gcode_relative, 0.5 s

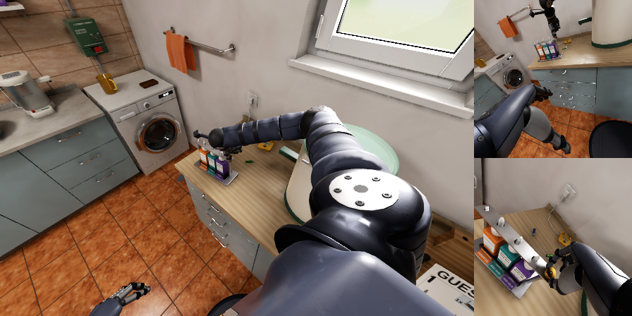R 542 -427 174, 0 0 -100, 38 -92 0, 5, tips 5 32 124, 25 60 125, 7 45 69, -10 42 62, -21 41 56. L 304 120 146, -18 -29 -94, -66 74 -10, 96, tips 15 12 123, 21 -106 124, 4 -106 125, -13 -107 122, -28 -104 102. Base. Head -44 47. Camera 107 -55 777, 49 -47 -73, -69 -72 0

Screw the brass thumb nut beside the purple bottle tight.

T1 G91 G1 X0.0 Y0.0 Z0.0 A0.0 B0.0 C0.0 S0.0
T1 M100 (thumb) 4.2 0.2 -1.0
T1 M100 (index) -5.6 0.8 0.3
